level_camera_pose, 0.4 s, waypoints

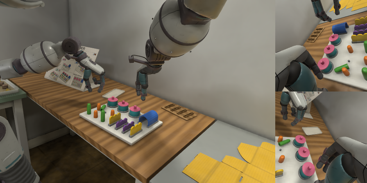R 47 319 816, 1 100 1, -16 -1 99, 31, tips 22 33 154, 34 83 155, 9 84 155. L -200 368 964, 0 100 1, -100 0 -9, 14, tips 22 -34 153, 23 -82 155, 9 -54 93. Base. Camera 473, 3 35 94, 100 -8 0
R512580454501600501484499599031t500500500i500500500m500500500 L450592491500600501400500491014t500500500i500500500m500500500 B500500500

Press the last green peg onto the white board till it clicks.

L463596481500600501401500514014m501500500
